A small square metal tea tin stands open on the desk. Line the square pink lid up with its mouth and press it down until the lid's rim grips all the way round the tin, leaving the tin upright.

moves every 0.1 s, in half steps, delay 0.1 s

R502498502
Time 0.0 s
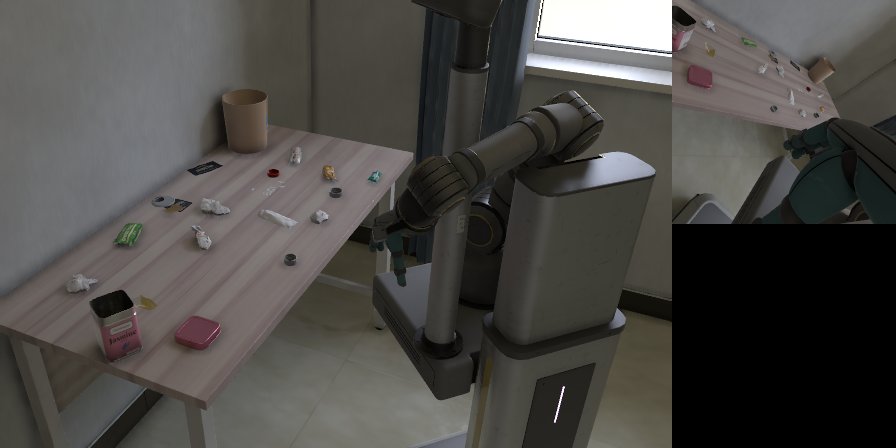C532 R519653464500600500466500594080t513490603i518589604m503590605e590607493

R512484494496496502500
R528460480492488504500
R549432463488478510500
R567410447484470516500
R579396439482468522500
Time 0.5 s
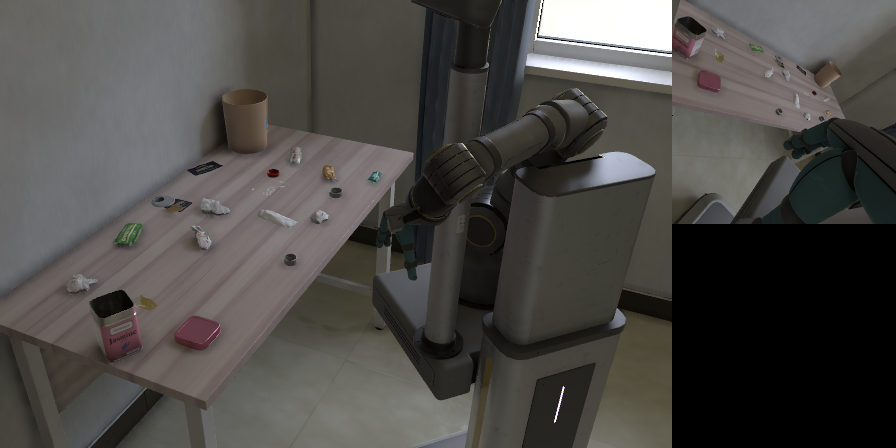C532 R523647461497600496460503592080t513490603i518589604m503590605e592606495

R587390438478468528500
R593388442475472532500
R597388448473478536500
R603388464469486537500e552522527
R606386480467496539500e552524527
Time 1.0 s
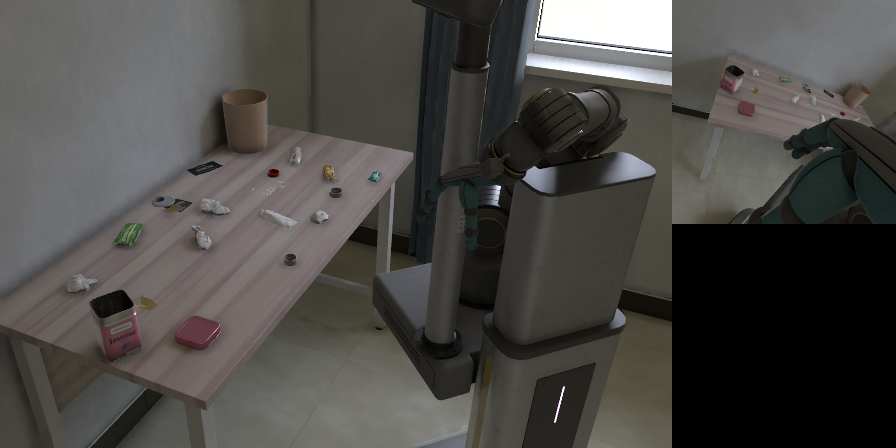C532 R539625448480596479442506582080t513490603i518589604m503590605e602609500

R608388506463504535500
R607390532459510531500
R601406564458512525500
R594428594454514521500
R574460621454514511500
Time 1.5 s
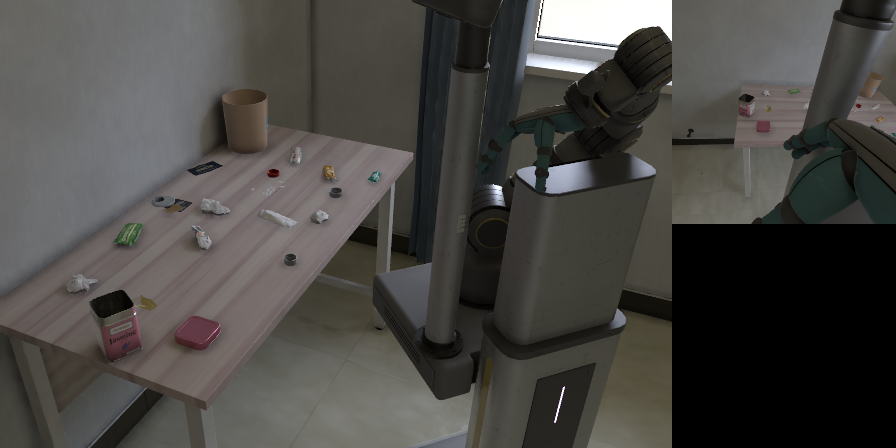C532 R559604450459580457443514581080t513490603i518589604m503590605e612614507

R548492643452514501500e558558613
R509522650452508489500e546562623
R473544650452500481500e532566627
R444562639454492477500e520568622
R424574627456484479500e508570616
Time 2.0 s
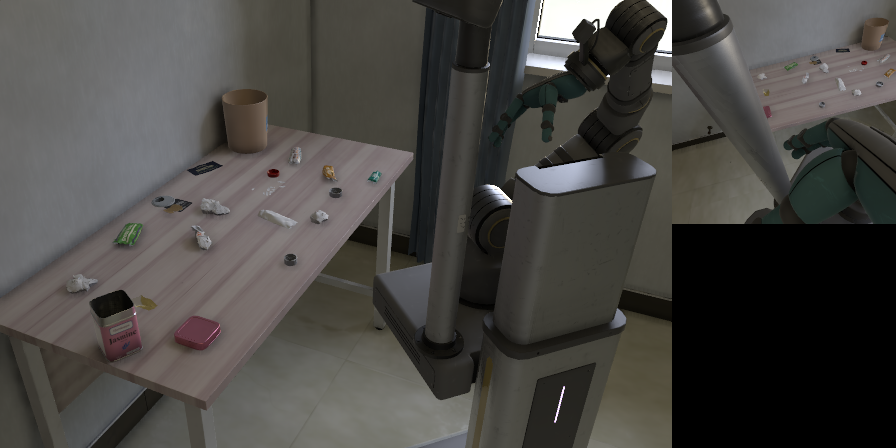C532 R565604476457563436448540575080t513490603i518589604m503590605e623625528

R410582612458478483500e498570608
R398588598462476489500e492568596
R387592578470480493500e487554578
R379594558480486498500e483534558
R373594540492492502500e481508536
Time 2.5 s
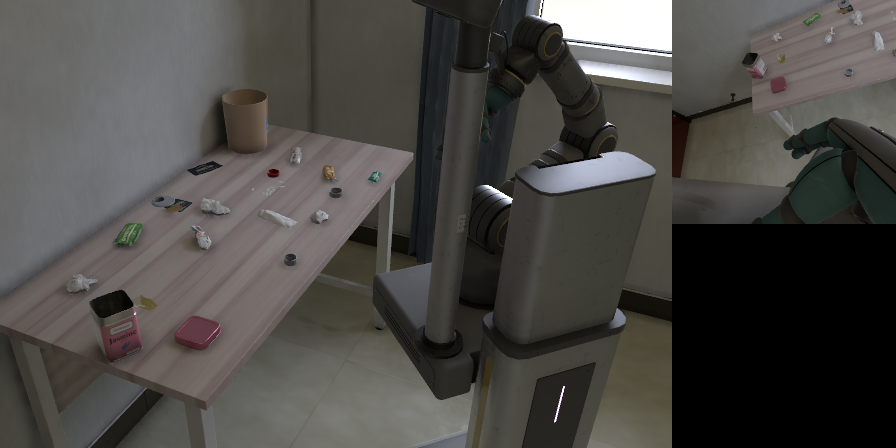C532 R548618495472547416443563554080t513490603i518589604m503590605e623638549

R371592528504498504500e480484518
R370592520514504506500e476460500
R370592516522508506500e472440486
R370590514530510509500e466422473
R372590516536510509500e457408463
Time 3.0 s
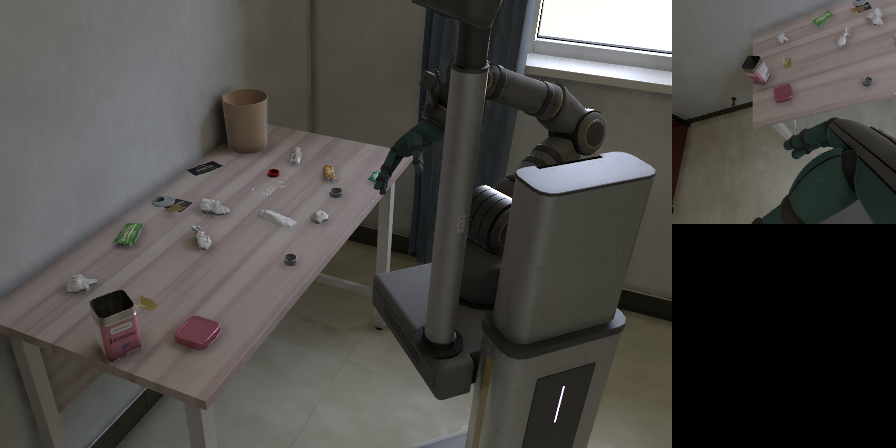C532 R523636500472549417442560555080t513490603i518589604m503590605e619635553

R372590518540510509500e445400451
R374590518542508511500e431396441
R374592520542506511500e419398431
R376594520542502513500e407402422
R378598522540498515500
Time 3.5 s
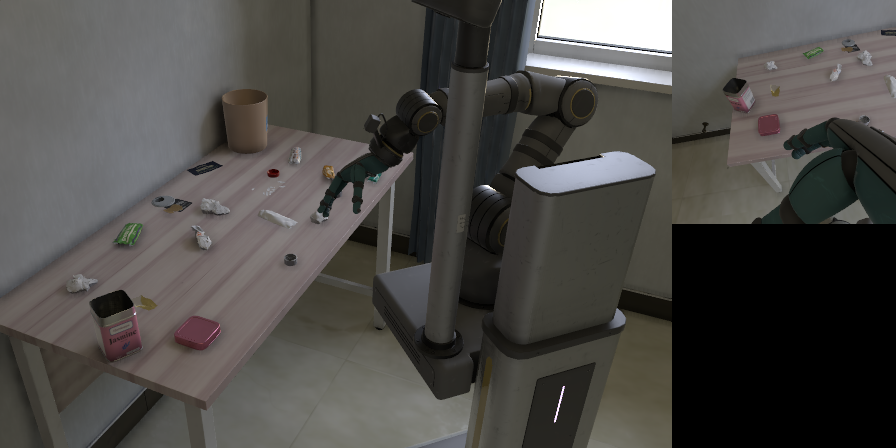C532 R498653504465566434442540571080t513490603i518589604m503590605e608616545

R380598524536496515500
R382600526532492515500
R381600530530488515500
R381602530524482512500
R381602530520478512500
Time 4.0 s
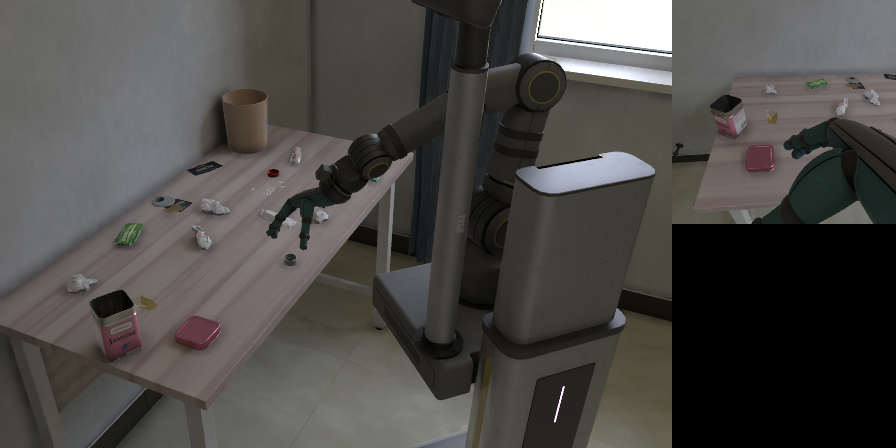C532 R474671509460576448437518575080t513490603i518589604m503590605e585601528

R379602532514472512500
R379602532510470512500
R381604532504466512500
R381604532500466512500
R383604532496466514500
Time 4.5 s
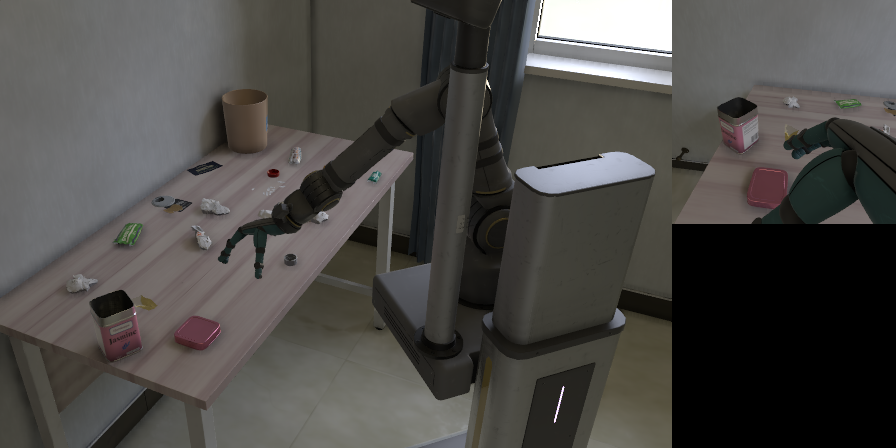C532 R451690514464577448423506563080t513490603i518589604m503590605e552602516

R385604532494468514500
R397596530492470514500
R414584526492474512500
R440560521492480510500
R466536513
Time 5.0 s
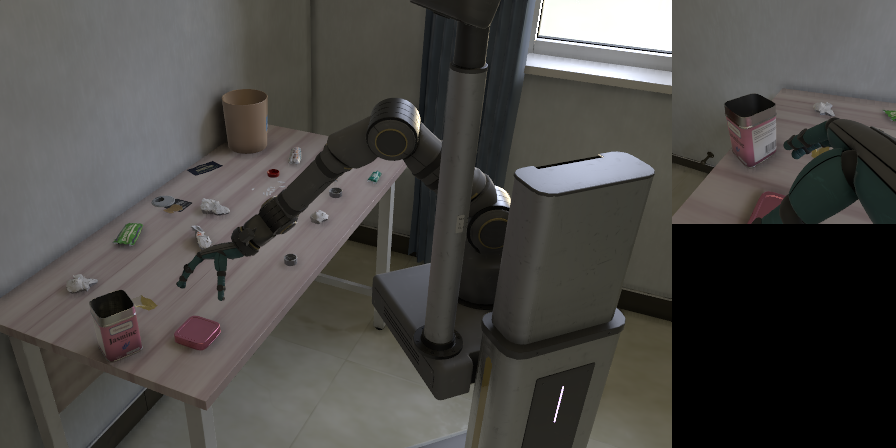C532 R430708519469573439411501546080t513490603i518589604m503590605e524620519

hold
hold
hold
hold
hold
hold
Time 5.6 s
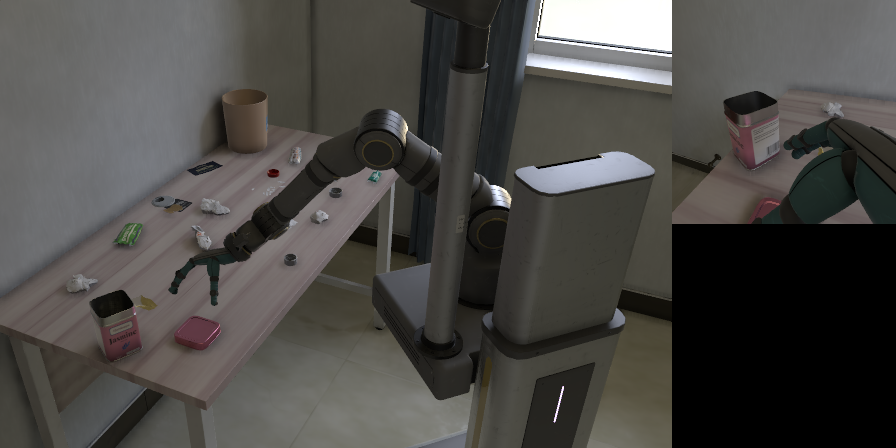C532 R427711520470571436410500543080t513490603i518589604m503590605e519626522

hold
hold
R502498502
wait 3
Rt500497499i500504498m500502499
Rt500490495i500512494m500508496
Rt498484491i500517490m500513492
Rt500484488i500517488m500514490
Rt500488490i500514489m500514489
Ri500509492
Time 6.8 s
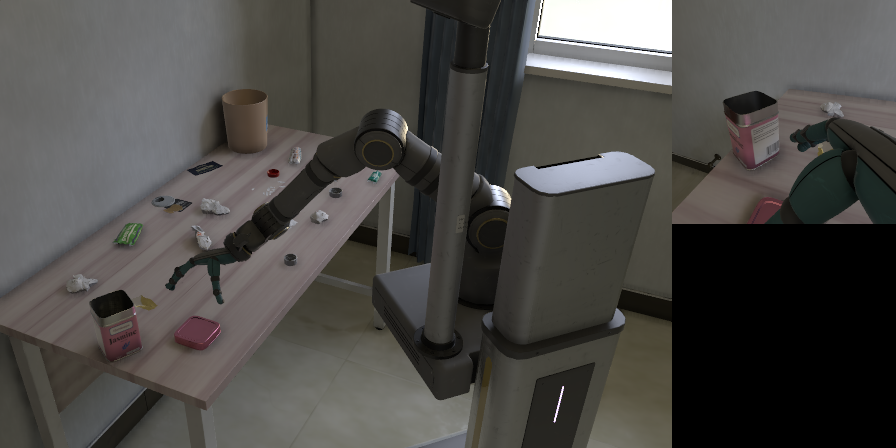C532 R427711520470571436410500543080t512475595i518603597m503602598e519626522

Ri500503496m500505496
hold
R502502502t500503502i500492506m500497503
R502518502t500509507i500488510m500491508
R502536500t500511509i500488509m500488509e482524494
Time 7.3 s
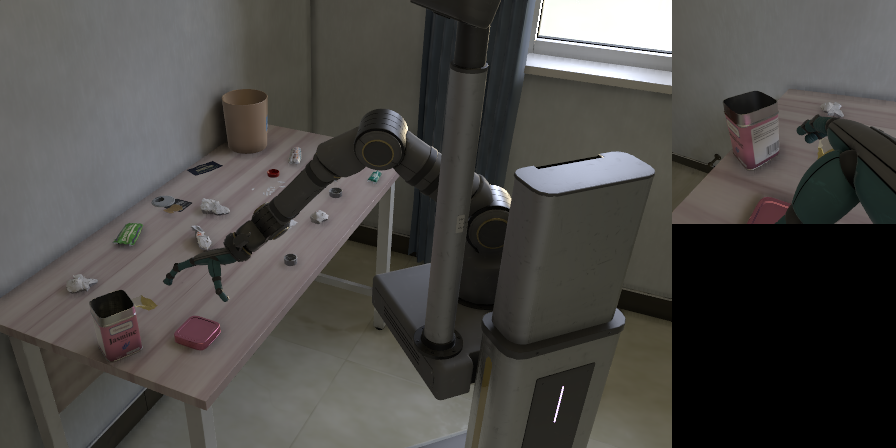C532 R427711520470571436410500543080t512470590i518607593m503609593e519626522

R500552500t501509507i500493504m500488508
R500562500t501506504i500495503m500494504
R500566500t500504502m500497502
R502568500t500499500i500497501
R502564500t500500499i500493503m500495502
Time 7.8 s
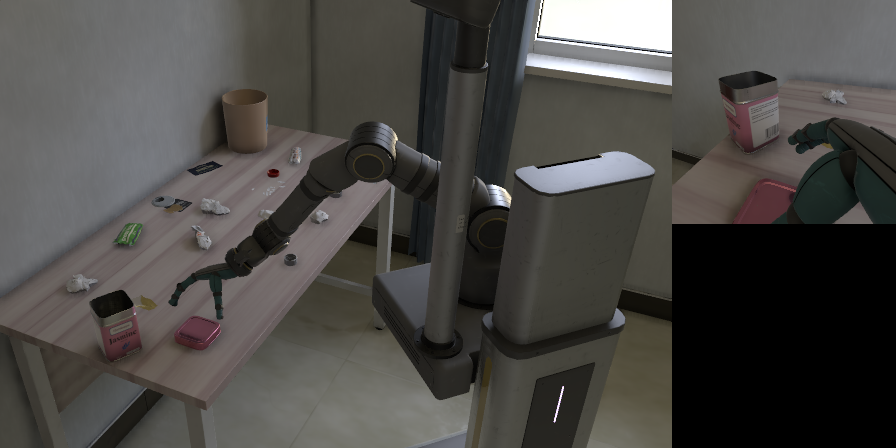C532 R427722520470571436410501543080t513482600i518596601m503597602e515632521

R502560502t500499499i500494503m500494503
R502550502t500504502
R502538502i500496502m500496502
R502524500t500505502i500496501m500495501
Rt500505502i500496501
